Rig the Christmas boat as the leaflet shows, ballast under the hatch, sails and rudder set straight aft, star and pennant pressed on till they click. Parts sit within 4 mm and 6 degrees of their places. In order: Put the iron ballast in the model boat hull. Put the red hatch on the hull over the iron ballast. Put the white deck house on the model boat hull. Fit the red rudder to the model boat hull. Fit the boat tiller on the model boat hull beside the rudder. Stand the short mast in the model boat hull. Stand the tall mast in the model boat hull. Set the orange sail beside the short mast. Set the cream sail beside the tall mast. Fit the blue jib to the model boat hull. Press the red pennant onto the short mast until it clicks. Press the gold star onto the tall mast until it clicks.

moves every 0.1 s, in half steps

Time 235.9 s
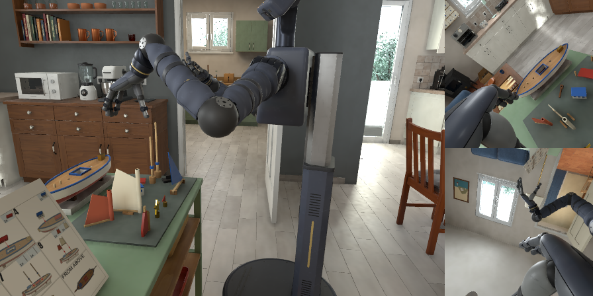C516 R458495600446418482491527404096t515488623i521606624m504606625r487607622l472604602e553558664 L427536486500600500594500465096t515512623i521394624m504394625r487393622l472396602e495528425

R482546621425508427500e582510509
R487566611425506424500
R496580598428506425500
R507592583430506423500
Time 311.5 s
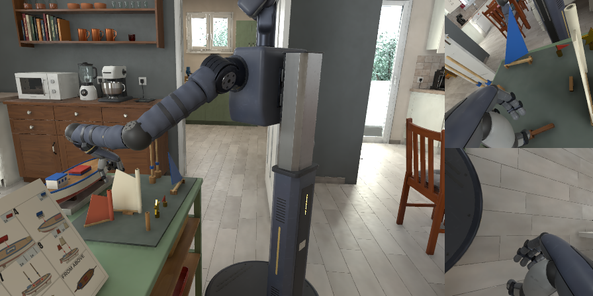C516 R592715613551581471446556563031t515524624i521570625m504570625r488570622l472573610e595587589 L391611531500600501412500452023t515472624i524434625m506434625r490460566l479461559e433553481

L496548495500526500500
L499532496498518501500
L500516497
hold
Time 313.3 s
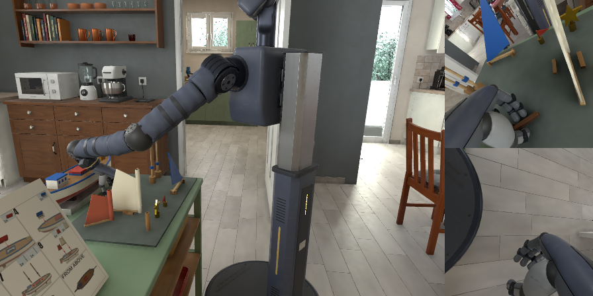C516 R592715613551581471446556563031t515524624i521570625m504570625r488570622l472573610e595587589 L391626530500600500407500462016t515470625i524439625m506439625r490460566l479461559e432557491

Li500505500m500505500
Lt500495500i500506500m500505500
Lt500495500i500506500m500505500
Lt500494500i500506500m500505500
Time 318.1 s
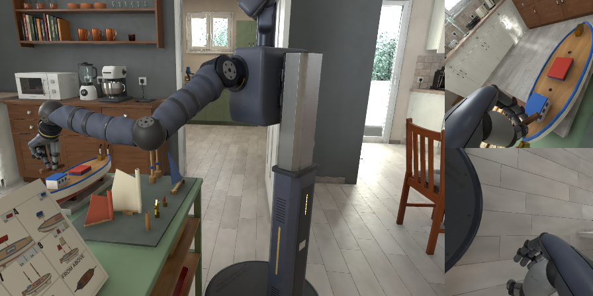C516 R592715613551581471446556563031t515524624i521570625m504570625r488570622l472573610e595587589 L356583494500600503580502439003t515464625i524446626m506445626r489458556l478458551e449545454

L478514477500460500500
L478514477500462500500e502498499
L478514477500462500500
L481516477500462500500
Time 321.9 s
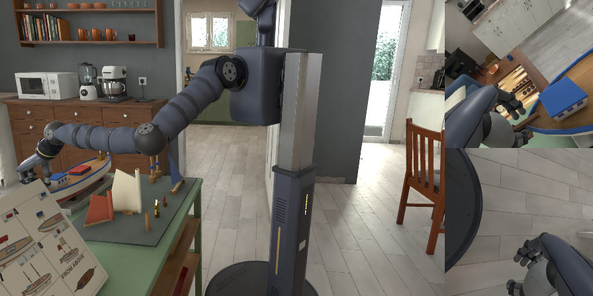C516 R592715613551581471446556563031t515524624i521570625m504570625r488570622l472573610e595587589 L348599486499600502599501486024t515472624i524434625m506434625r490460563l479461558e448550458

Lr500500502
Lr500500502
Lr500500502
L500488500
L500468500
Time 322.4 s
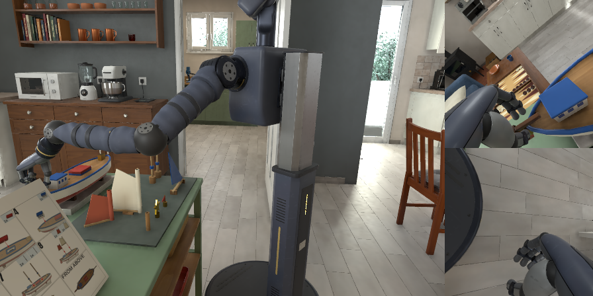C516 R592715613551581471446556563031t515524624i521570625m504570625r488570622l472573610e595587589 L348597486499600502599501486024t515473624i524434625m506434625r490460566l479461559e448550458

L509454511503504500500
L527450529506508498500
L546458551508514494500
L556468566509520492500
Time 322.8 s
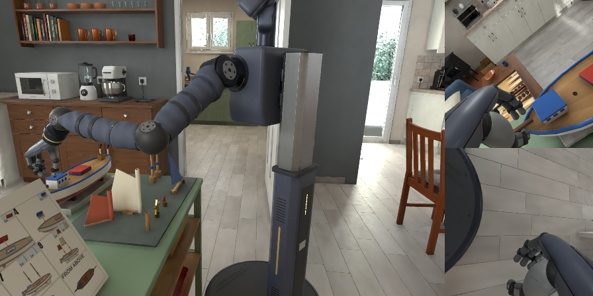C516 R592715613551581471446556563031t515524624i521570625m504570625r488570622l472573610e595587589 L355588494502600506598499478024t514473624i524434625m506434625r490460566l479461559e450548455

L559476573512522492500
L561476574513522491500
L561476574513522491500
L561478574513522491500e505502496
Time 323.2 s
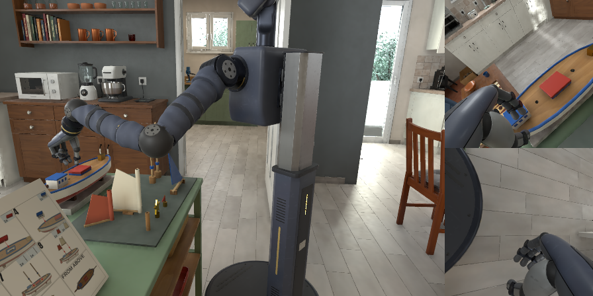C516 R592715613551581471446556563031t515524624i521570625m504570625r488570622l472573610e595587589 L368583510509599514593497463024t514473624i524434625m506434625r490460566l479461559e453550454

L559478573512520492500
L557478567511520491500
L547482555509516492500
L532488541509512495500
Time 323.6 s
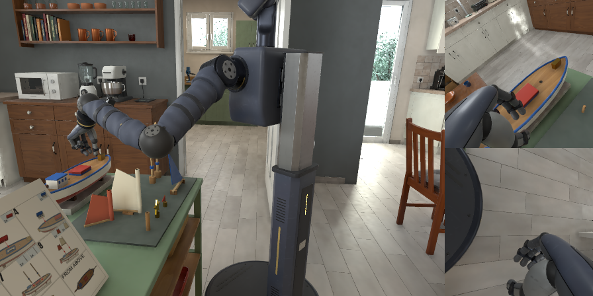C516 R592715613551581471446556563031t515524624i521570625m504570625r488570622l472573610e595587588 L379578523516597519587496451024t514473624i524434625m506434625r490460566l479461559e453551454

L518494524506508498500
L508498509
L501498502
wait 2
Lt500501500i499498501m500501500
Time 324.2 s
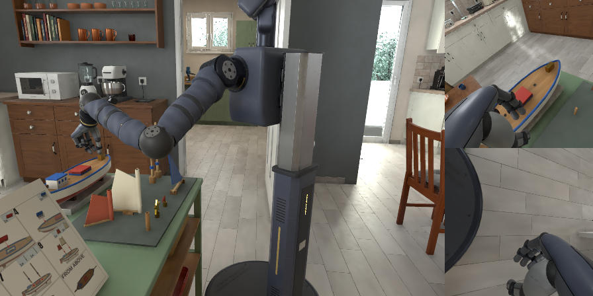C516 R592715613551581471446556563031t515524624i521570625m504570625r488570622l472573610e595587589 L381578526517596521586496449024t514473624i524434625m506434625r490460566l479461559e453551454

Lt500509502i498489503m500508494
Lt500523502i497475502m499521476
Lt501532500i494468499m500522459
Lt501530497i493473496m500512464
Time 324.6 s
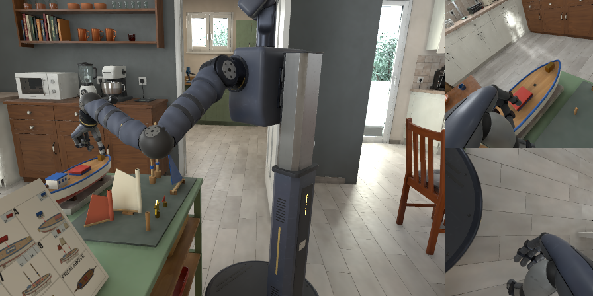C516 R592715613551581471446556563031t515524624i521570625m504570625r488570622l472573610e595587589 L381578526517596521586496449054t515499626i519403627m505457592r490460566l479461559e453551454

Lm501501476
Lm501500489
Lt500503499m501500494
Lm500500497
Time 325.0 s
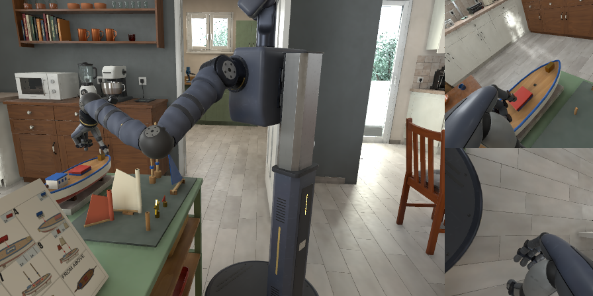C516 R592715613551581471446556563031t515524624i521570625m504570625r488570622l472573610e595587589 L381578525517596521586496449071t515512623i515395624m506457575r490460566l479461559e453551454

hold
hold
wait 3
L516510518503504497500t500492501i500503501
L531522539506510495500t500484501i500511501
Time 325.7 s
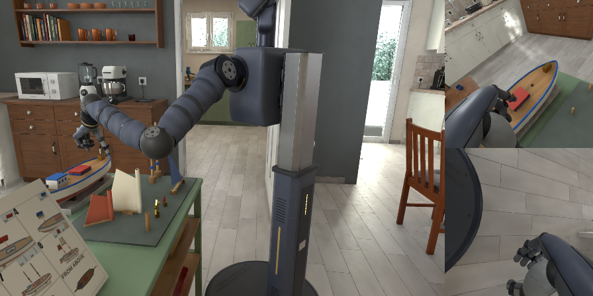C516 R592715613551581471446556563031t515524624i521570625m504570625r488570622l472573610e595587589 L383579528519596522584495447066t515508624i515397625m506456574r490460566l479461559e454552455

L545534556509516495500t500485501i500512501
L555540568510520494500t500487500i500512500
L561544574512522492500t500487500i500511500
L562544576513522491500t500486500i500512500
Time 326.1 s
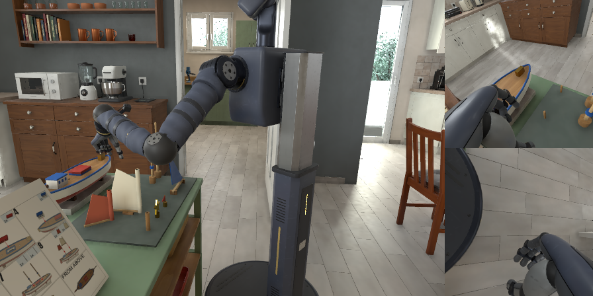C516 R592715613551581471446556563031t515524624i521570625m504570625r488570622l472573610e595587588 L395588543527593526575496434039t515489624i515414626m506456574r490460566l479461559e455557458

L562546576513522491500t500486500i500512500
L562546576512522492500i500511500
L559542573513520494500t500500499i500502500
L554538567512518492500t500495499i500507499m500500498r500499499l500500499
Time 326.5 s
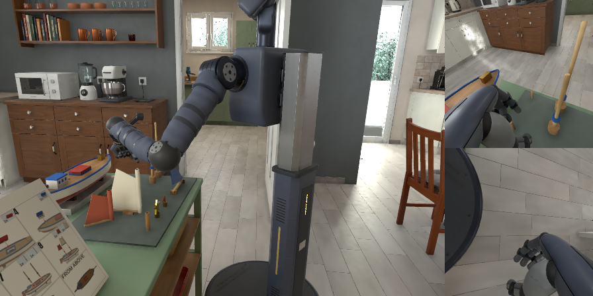C516 R592715613551581471446556563031t515524624i521570625m504570625r488570622l472573610e595587588 L408597559537588529564498423025t515480624i516424626m506456574r490460566l479461559e457564465

L541530552509514495500t500502500i500501500m501500500r500499500l500500501
L527520535506510498500t500496500i500507499m500500499l500500499
L514510517t500500501i500501500m500500501r500500501l500500501
Lt500497500i500504500l501500500
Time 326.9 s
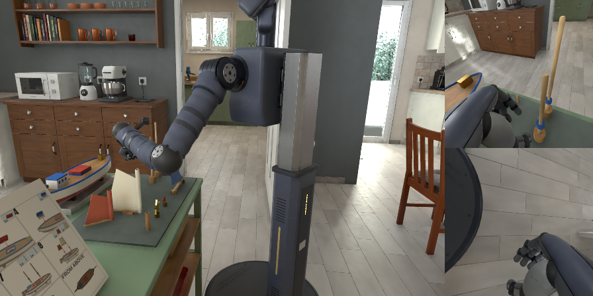C516 R592715613551581471446556563031t515524624i521570625m504570625r488570622l472573610e595587588 L414601565540587529559500419020t515477624i516429625m506456574r490460566l478461559e457568469

Lt500501500i500498500
Li499499500
hold
hold
L511514507
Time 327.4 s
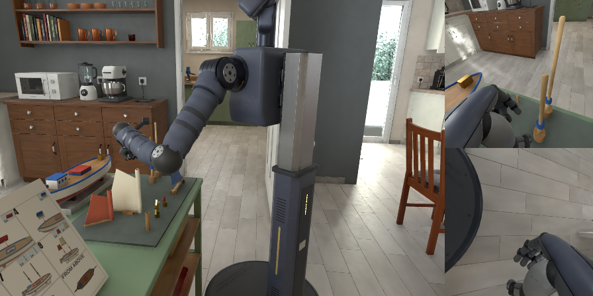C516 R592715613551581471446556563031t515524624i521570625m504570625r488570622l472573610e595587589 L414601565540587530559500419021t515478624i515428625m506456574r490460566l479461559e457568469

L521528516
L528534521
L528530521
L526526518502500499500
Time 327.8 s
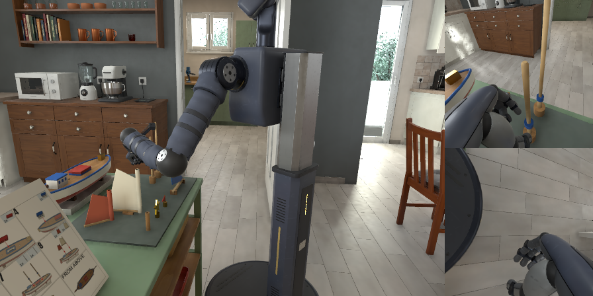C516 R592715613551581471446556563031t515524624i521570625m504570625r488570622l472573610e595587589 L419608569540587530559500419021t515478624i515428625m506456574r490460566l479461559e461571471

L520518514
L511510509
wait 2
Lt500496500i500503500
Li500504500
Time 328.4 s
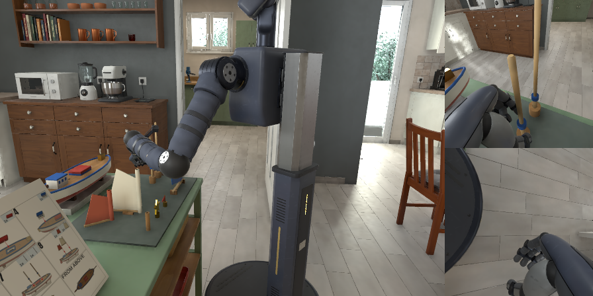C516 R592715613551581471446556563031t515524624i521570625m504570625r488570622l472573610e595587589 L421610571541586530559500419020t515478624i515429625m506456574r490460566l479461559e462573472

Lt500496500i500504500
Lt500497500i500504500
Lt500497500i500504500
Lt499497500i500504500
